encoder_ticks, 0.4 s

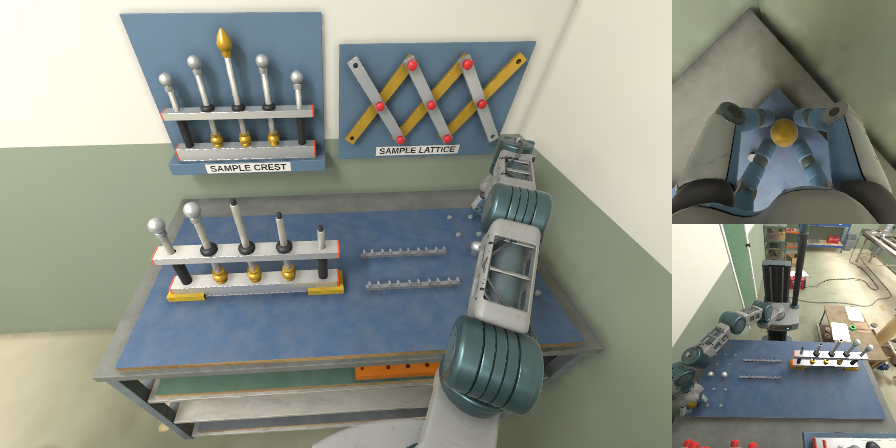R joints 31 -5 59 43 11 59 141, 735 -395 54, 25 -24 -94, -97 -6 -24, 41, tips 0 -29 158, 30 0 157, 0 30 157, -29 0 158. Torso joints 585. Base. Head -4 43. Camera 23 158 683, 73 -5 -68, -6 -100 0
2404,1989,2718,2534,2178,2717,3656,41,0,-29,158,30,0,157,0,30,157,-29,0,158,585,0,0,2048,2006,2536

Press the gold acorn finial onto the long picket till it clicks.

2404,1989,2718,2533,2178,2717,3656,29,0,-24,157,26,0,157,0,24,158,-23,0,158,585,0,0,2048,2006,2536
